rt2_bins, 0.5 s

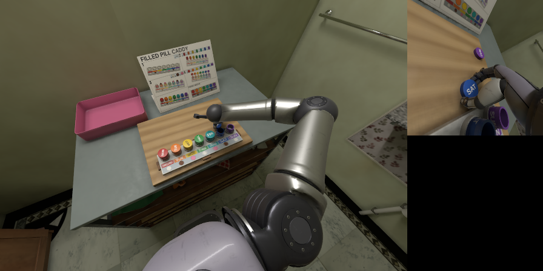R 495 -300 38, 0 1 -100, 64 -77 -1, 41, tips 13 11 105, 20 64 105, 5 65 105, -8 34 55. Base. Head -26 55. Camera 115 -34 590, 51 -25 -82, -44 -90 0

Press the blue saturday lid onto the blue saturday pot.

0 128 128 139 128 128 128 183 129 138 127 128 124 127 128 124 127 128 128 126 128 128 128 128 128
